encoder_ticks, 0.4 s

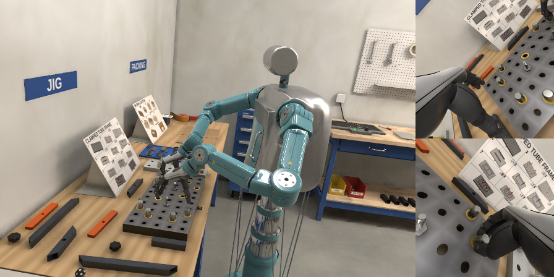R joints 68 26 -101 93 26 -71 96, 498 -114 58, 0 -1 -100, 99 -17 0, 16, tips 15 32 124, 24 62 125, 6 63 125. L joints 24 56 -26 113 51 -65 16, 462 300 168, 0 0 -100, -94 34 0, 96, tips 15 12 123, 21 -106 124, 4 -106 125. Torso joints 429. Base. Camera 442 1331 733, -8 -95 -30, -99 5 10
2826,2346,897,3107,2345,1239,3144,16,15,32,124,24,62,125,6,63,125,2322,2690,1751,3337,2630,1309,2226,96,15,12,123,21,-106,124,4,-106,125,429,0,0,2048

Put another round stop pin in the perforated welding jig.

2826,2346,897,3107,2345,1239,3143,19,15,30,124,24,64,125,6,65,125,2322,2690,1751,3338,2630,1309,2226,96,15,12,123,21,-106,124,4,-106,125,429,0,0,2048
